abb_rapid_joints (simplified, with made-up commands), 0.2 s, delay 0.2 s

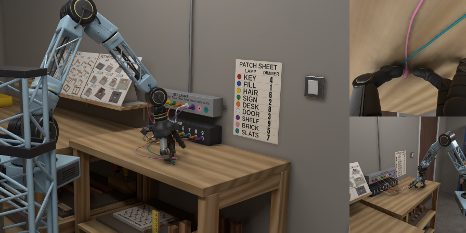R joints 0 28 -35 122 19 25 -56, 553 -329 7, 10 -22 -97, 99 14 7, 22, tips 0 -23 157, 30 124 157, 0 22 160, -30 123 158. Torso joints 410. Base. Camera -1297 -1089 573, 91 37 -19, 38 -93 1
MoveAbsJ [0.4,27.9,-35.4,121.6,19.4,24.7,-55.7], v10, fine, tool0;
g_MoveTo 21.6;
Set_thumb [0.0,-23.2,156.6];
Set_index [30.3,124.5,157.2];
Set_middle [0.0,21.7,160.1];
Set_ring [-30.3,123.4,158.2];
Set_torso [410.0];
Set_base [0.0,0.0,0.0];

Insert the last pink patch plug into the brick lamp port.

MoveAbsJ [1.0,28.0,-35.1,121.9,19.7,24.1,-56.1], v20, fine, tool0;
g_MoveTo 27.2;
Set_thumb [0.0,-28.8,161.1];
Set_index [30.3,124.8,157.0];
Set_middle [0.0,21.4,160.0];
Set_ring [-30.3,124.7,157.3];
Set_base [0.1,0.0,0.0];
